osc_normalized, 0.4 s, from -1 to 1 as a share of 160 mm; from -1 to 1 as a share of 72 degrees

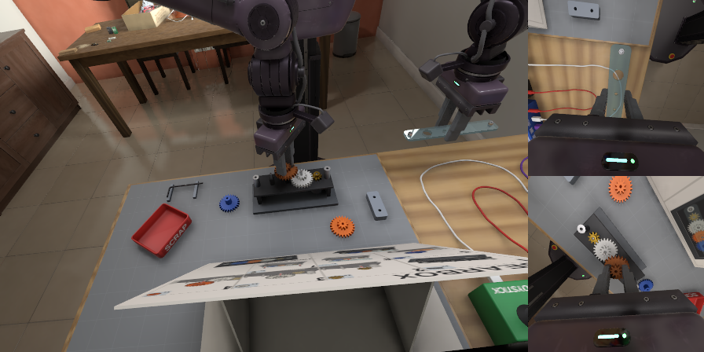R 449 -50 122, 0 0 -100, 86 -51 0, 21. L 397 287 140, 0 -1 -100, -100 -8 0, 29. Base. Camera 831 -26 523, -66 -13 -74, -4 99 -14

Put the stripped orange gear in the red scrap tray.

[0.001, -0.001, 0.027, 0.000, 0.000, 0.000, 1.00, 0.000, 0.000, 0.000, 0.000, 0.000, 0.000, 1.00, 0.000, 0.000, 0.000]
